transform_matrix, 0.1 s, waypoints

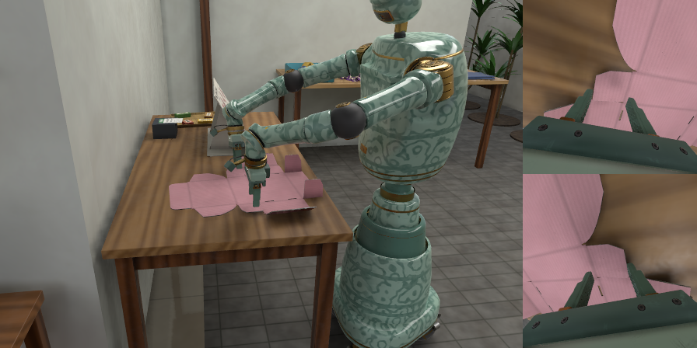R 596 -162 34, -3 28 -96, 8 -96 -28, 60. L 568 158 50, 1 -14 -99, 8 -99 14, 60. Base. Camera 701 1339 641, -12 -91 -40, -99 13 1
right matrix: 0.996 0.079 -0.028 0.596 0.083 -0.957 0.277 -0.162 -0.005 -0.278 -0.960 0.034; gripper: 0.060
left matrix: 0.997 0.078 0.013 0.568 0.079 -0.987 -0.142 0.158 0.002 0.142 -0.990 0.050; gripper: 0.060
base: 0.000 0.000 0.000

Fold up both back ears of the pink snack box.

right matrix: 0.997 0.079 -0.028 0.595 0.083 -0.949 0.304 -0.151 -0.003 -0.305 -0.952 0.026; gripper: 0.061
left matrix: 0.997 0.075 0.023 0.565 0.079 -0.954 -0.289 0.175 0.000 0.290 -0.957 0.030
base: 0.000 0.000 0.001
